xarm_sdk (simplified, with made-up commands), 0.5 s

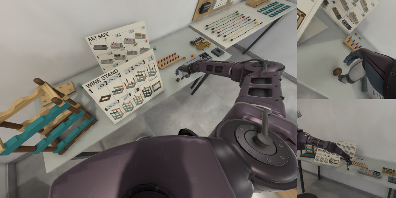R 536 -359 58, 0 0 -100, 95 31 0, 38, tips 13 14 105, 20 64 105, 5 64 105, -9 34 55, -18 33 50. Base. Camera 112 -18 642, 44 -10 -89, -23 -97 0
arm.set_servo_cartesian([536.5, -358.8, 57.8, -179.9, -0.1, 108.1])
arm.set_gripper_position(396)
arm.move_thumb(12.7, 14.1, 104.8)
arm.move_index(19.7, 64.1, 105.1)
arm.move_middle(5.3, 64.4, 105.1)
arm.move_ring(-8.7, 33.9, 55.3)
arm.move_little(-18.2, 32.8, 50.0)
base.move(0.0, 0.0, 0.0)

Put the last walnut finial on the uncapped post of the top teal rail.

arm.set_servo_cartesian([536.8, -358.5, 44.9, -179.9, 0.0, 108.1])
arm.set_gripper_position(401)
arm.move_index(19.6, 64.9, 105.1)
arm.move_middle(5.2, 64.3, 105.1)
arm.move_ring(-8.8, 33.8, 55.3)
arm.move_little(-17.7, 32.6, 49.7)
